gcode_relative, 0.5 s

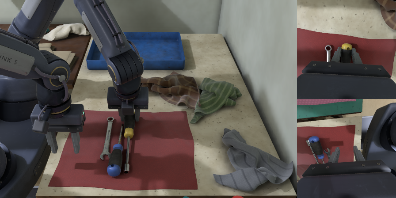R 272 -112 67, 0 0 -100, -100 -1 0, 44. L 420 63 23, -1 31 -95, 100 1 0, 33. Base. Camera 483 -653 611, -1 81 -59, 100 1 0

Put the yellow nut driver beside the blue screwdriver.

T2 G91 G1 X-0.1 Y-0.2 Z-1.2 A0.2 B0.0 C0.0 S47.9
